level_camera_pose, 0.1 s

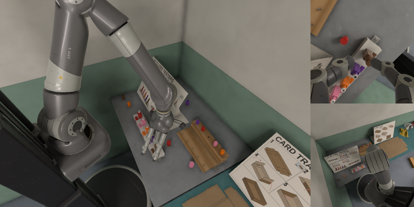R 12 693 443, -3 100 -5, -50 -6 -87, 30, tips 0 -27 176, 30 125 157, 0 26 178, -30 122 159. Base. Camera 831, -2 72 70, 100 3 0
R503673361497600495450494413030t500500500i500500500m500500500r500500500 B500500500

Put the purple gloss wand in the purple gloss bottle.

R512670364499600494484494401030r500503497
